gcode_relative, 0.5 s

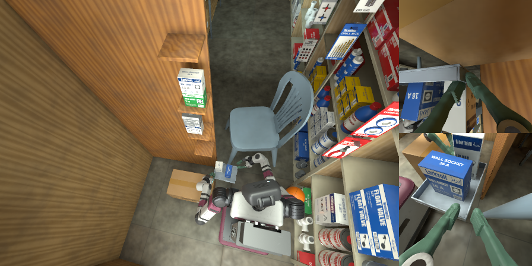R 410 108 308, -21 71 -67, 98 12 -18, 22. L 301 318 267, 70 -31 -64, 23 95 -21, 3. Camera -106 174 1888, 43 19 -88, 21 -97 -11

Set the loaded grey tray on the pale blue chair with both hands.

T1 G91 G1 X0.9 Y5.5 Z-7.9 A0.3 B-0.2 C0.0 S22.4
T2 G91 G1 X0.2 Y0.1 Z-0.9 A-0.1 B0.2 C0.0 S0.3
